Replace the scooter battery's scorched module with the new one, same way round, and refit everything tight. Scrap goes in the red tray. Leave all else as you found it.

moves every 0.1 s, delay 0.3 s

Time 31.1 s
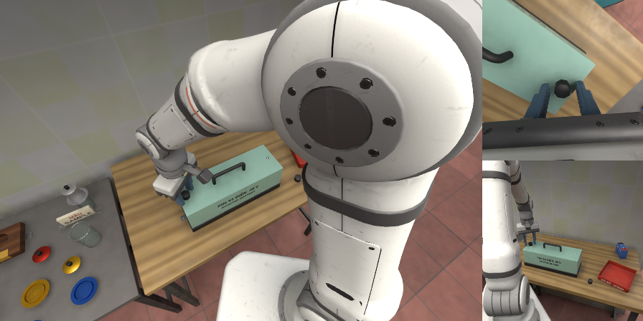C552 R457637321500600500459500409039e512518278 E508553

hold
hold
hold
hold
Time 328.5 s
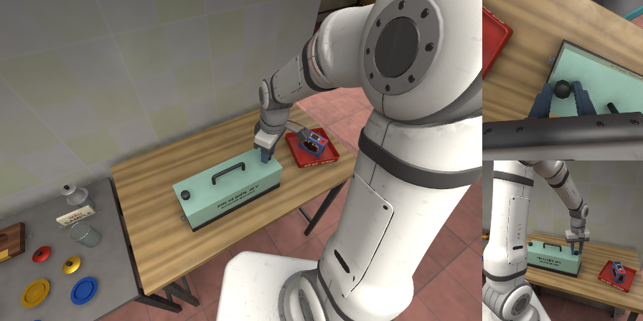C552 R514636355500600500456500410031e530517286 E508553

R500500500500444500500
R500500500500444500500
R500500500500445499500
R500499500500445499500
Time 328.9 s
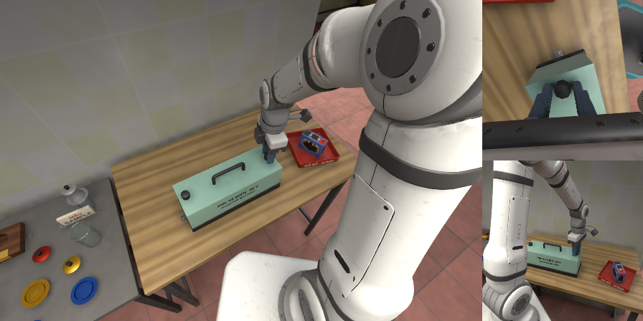C552 R514636355500600500536500407031e530517286 E508553

R500499500500444500500
R501500500500445500500
R500500500500445500500
R500500500500444499500
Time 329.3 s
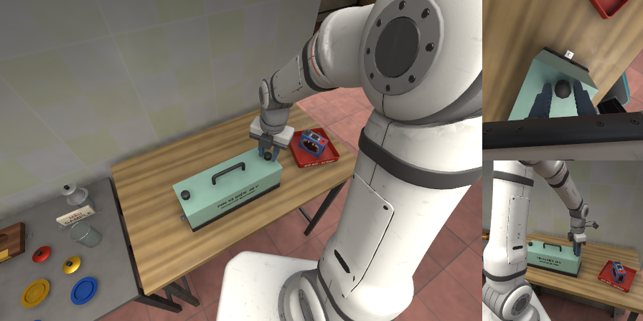C552 R514636355500600500593500463031e530517286 E508553

R500500500500444499500
R500500500500445500500
R500500500500445500500
R500499500500445499500
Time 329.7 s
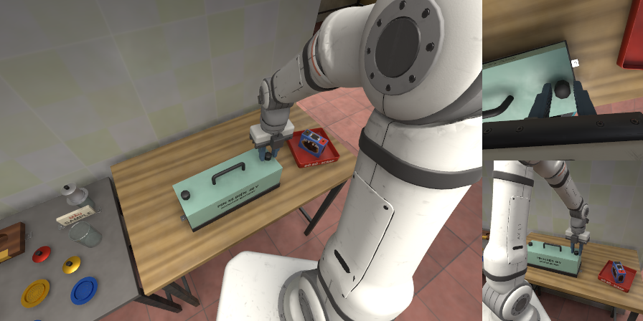C552 R515636355500600500590500544031e530517286 E508553

R500499500500445499500
R500500500500444500500
R501500500500444500500
R500500500500445499500
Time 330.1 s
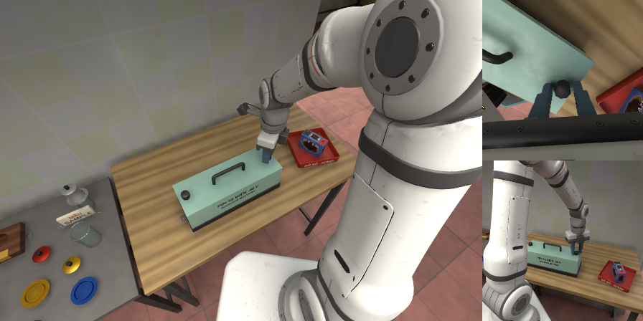C552 R514636355500600500529500596031e530517286 E508553

R500499500500445499500
R500499500500445500500
R500500500500445500500
R500500500500444500500
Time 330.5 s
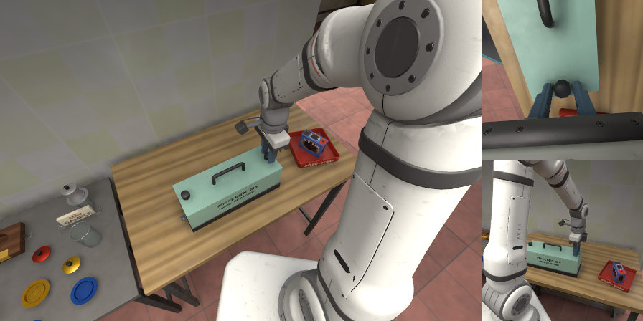C552 R514636355501600500449500586031e530517286 E508553

R500500500500448500469
R500499500500467500500
R500500500500491500500
R500500500500521500500
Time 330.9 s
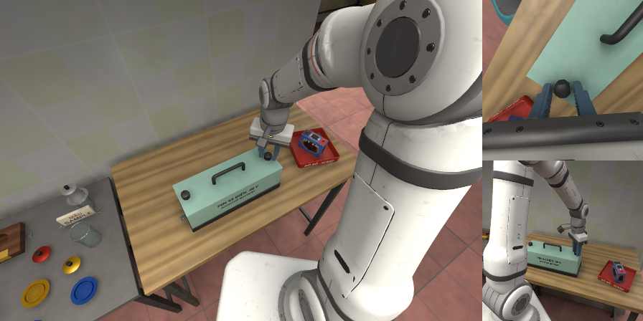C552 R515636355500600500401500513031e530517286 E508553

R500500500500544500500
R500500500500554500500
R500500500500555500500
R500500500500555500500
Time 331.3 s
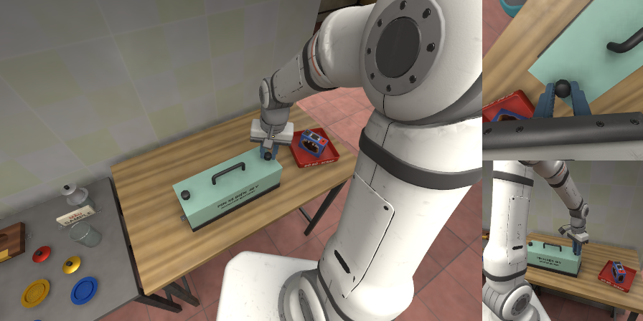C552 R515636355500600500406500534023e530517286 E508553

R500500500500556500500
R500500500500556500500
R500500500500555500500
R500500500500555501500
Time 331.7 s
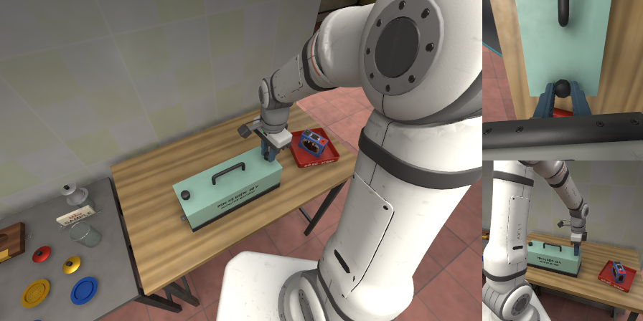C552 R515636355501600500462500592023e530517286 E508553

R500500500501556501500
R500500500501556500500
R500500500500556500500
R500500500500556500500
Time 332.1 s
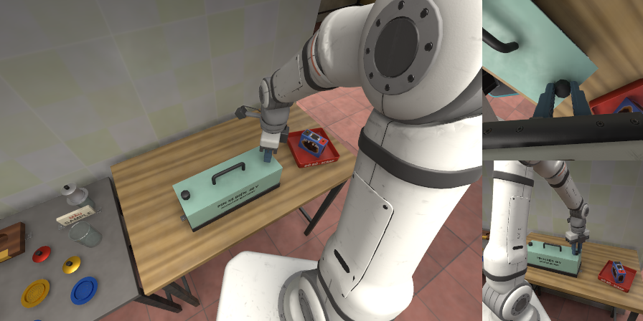C552 R515636355500600499532501595023e530517287 E508553

R500500501501555500500
R500500501501555500500
R500500501501556500500
R500500501501556500500
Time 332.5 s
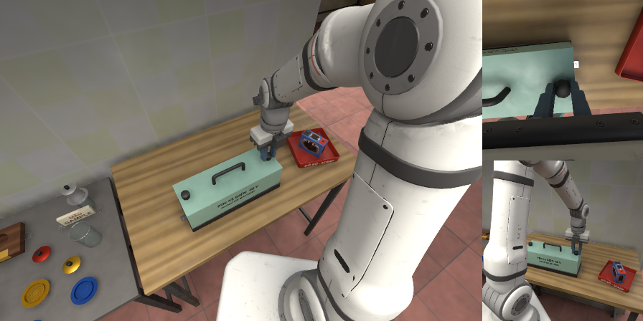C552 R515636355500600499595500531023e530517287 E508553

R500500501501555500500
R500500501501555500500
R500500501501556500500
R500500501501556500500
